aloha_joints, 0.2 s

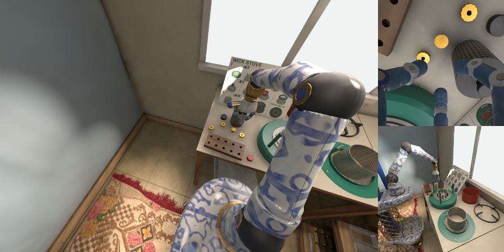R joints 4 32 15 96 -11 54 19, 534 55 920, 0 -1 -100, 100 -8 0, 38, tips 0 -27 147, 23 14 147, -24 13 147. Torso joints 499. Base. Camera -5 173 1519, 55 18 -81, 32 -95 0
[0.069, 0.565, 0.256, 1.667, -0.186, 0.941, 0.339, 0.27, 0.000, -0.027, 0.147, 0.023, 0.014, 0.147, -0.024, 0.013, 0.147, 0.499, 0.000, 0.000, 0.000]

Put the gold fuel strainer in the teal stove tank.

[0.030, 0.616, 0.240, 1.705, -0.192, 0.852, 0.408, 0.27, 0.000, -0.027, 0.147, 0.023, 0.014, 0.147, -0.024, 0.013, 0.147, 0.499, 0.000, 0.000, 0.000]
